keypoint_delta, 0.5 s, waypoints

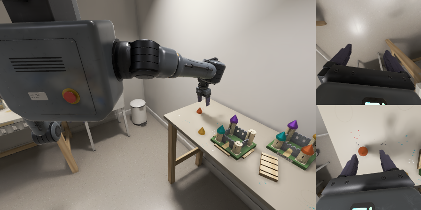R 321 548 955, 17 98 10, 53 0 -85, 64. L -618 639 892, 0 100 0, -100 0 5, 94. Base. Camera 1515, -2 51 86, 100 3 0

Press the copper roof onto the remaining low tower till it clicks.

R484533524508498505508498505 L500500500500500499500500499 B500500500
